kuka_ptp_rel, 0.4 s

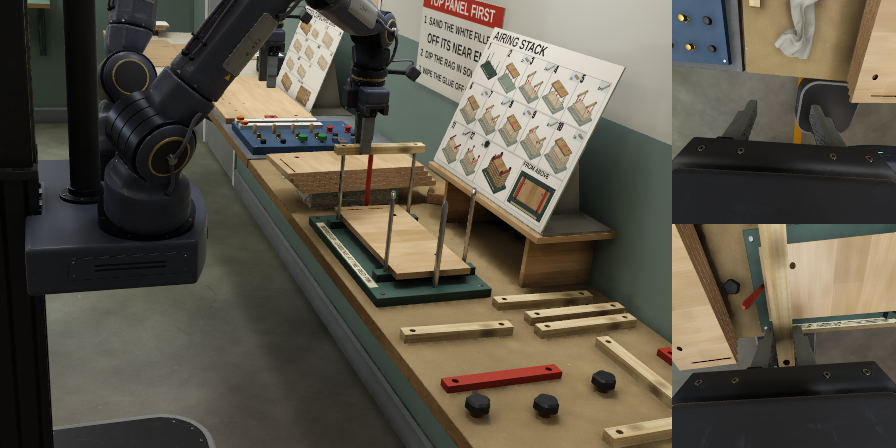R joints -21 41 9 84 -25 67 41, 486 -26 185, 0 0 -100, 0 -100 0, 21. L joints 6 10 -14 97 -18 68 -13, 401 388 227, 0 0 -100, 0 -100 0, 66. Torso joints 509. Base. Camera -91 -1435 606, 33 87 -36, 94 -33 8

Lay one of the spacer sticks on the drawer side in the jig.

R: PTP_REL {A1 1.13, A2 4.67, A3 -1.82, A4 3.60, A5 -1.86, A6 -8.49, A7 1.32}
R: GRIP(0.0)
